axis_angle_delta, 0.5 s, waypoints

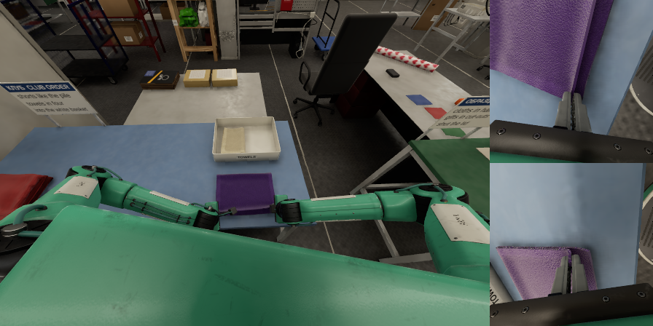R 420 -79 29, 39 17 -90, -89 -18 -42, 4. L 344 182 29, 43 5 -90, -87 -26 -42, 3. Base. Head 10 55. Camera 125 13 782, 56 10 -82, 17 -98 0

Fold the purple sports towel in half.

right position: 0.0 0.0 -0.1; rotation: -0.19 0.89 0.41 1.2; gripper: 1.4
left position: -0.1 0.0 0.1; rotation: -0.19 0.98 -0.02 1.1; gripper: 1.4
base: 0.0 0.0 0.0
